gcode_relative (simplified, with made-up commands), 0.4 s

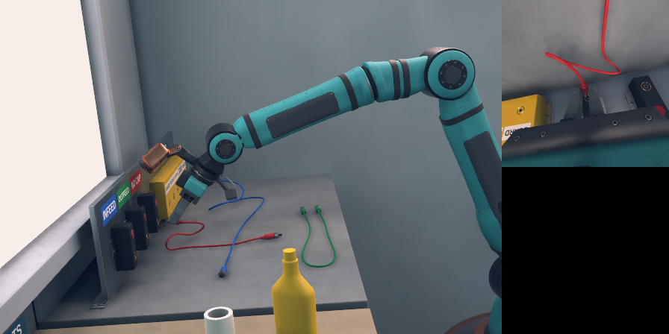R 862 350 66, 60 18 -78, -30 96 0, 13. Camera 123 1679 507, 36 -91 -22, -93 -35 -10

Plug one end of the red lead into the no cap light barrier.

G91 G1 X5.0 Y1.2 Z-0.9 A-0.2 B0.6 C0.0 S0.5
